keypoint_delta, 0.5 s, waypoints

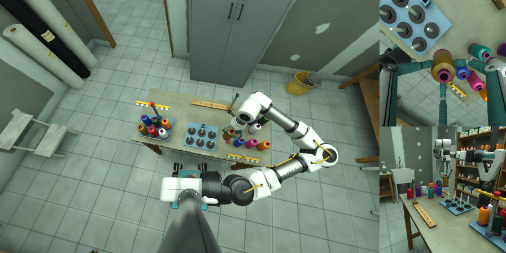R 256 809 270, 1 100 0, 100 -1 6, 47, tips 0 -28 198, 27 16 199, -27 16 199. Base. Camera 1033, -1 93 36, 100 1 0

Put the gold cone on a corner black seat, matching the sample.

R291500499512500500483501498t500520495i475485491m527485491 B500500500
